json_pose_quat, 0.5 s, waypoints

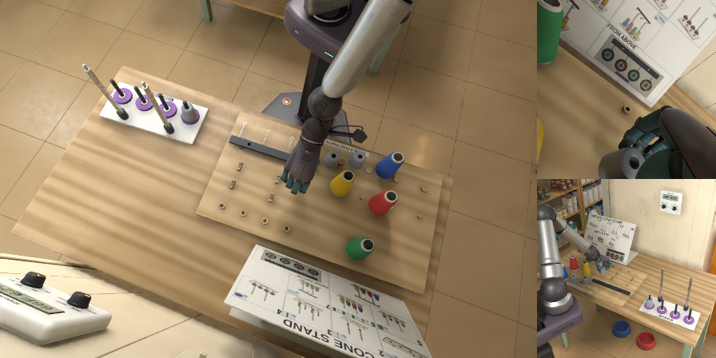R 476 263 75, 0 0 -100, 94 33 0, 33, tips 15 23 124, 21 70 125, 3 71 126, -12 65 122, -28 68 110. Base. Camera 764 361 871, -27 -20 -94, -65 76 2
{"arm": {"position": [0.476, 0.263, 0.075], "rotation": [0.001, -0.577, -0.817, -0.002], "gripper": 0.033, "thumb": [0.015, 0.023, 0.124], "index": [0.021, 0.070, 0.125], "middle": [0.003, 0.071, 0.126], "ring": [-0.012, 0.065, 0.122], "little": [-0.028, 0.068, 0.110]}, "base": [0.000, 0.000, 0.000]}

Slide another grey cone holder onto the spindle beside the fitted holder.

{"arm": {"position": [0.433, 0.057, 0.118], "rotation": [0.002, -0.655, -0.756, -0.002], "gripper": 0.018, "thumb": [0.016, 0.037, 0.121], "index": [0.021, 0.063, 0.124], "middle": [0.004, 0.067, 0.124], "ring": [-0.012, 0.066, 0.122], "little": [-0.028, 0.067, 0.110]}}
